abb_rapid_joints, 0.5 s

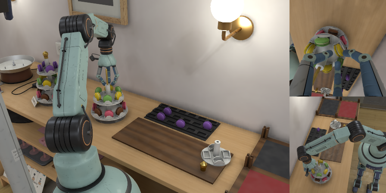R joints 61 36 74 7 72 47, 269 -496 1010, -7 7 -100, -34 -94 -5, 31, tips 0 -23 146, 21 12 147, -20 11 146. Torso joints 263. Base. Camera -681 469 1656, 53 -70 -48, -80 -59 -1
MoveAbsJ [60.7,36.2,73.7,6.5,71.6,46.6], vmax, fine, tool0;
g_MoveTo 30.7;
Set_thumb [0.0,-23.2,146.5];
Set_index [20.7,11.9,146.8];
Set_middle [-20.0,11.2,146.4];
Set_torso [262.8];
Set_base [0.0,0.0,0.0];

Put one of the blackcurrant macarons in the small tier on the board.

MoveAbsJ [69.1,36.3,73.0,7.6,71.8,50.5], vmax, fine, tool0;
Set_thumb [0.0,-23.8,146.4];
Set_index [20.9,11.9,146.7];
Set_middle [-20.1,11.4,146.4];
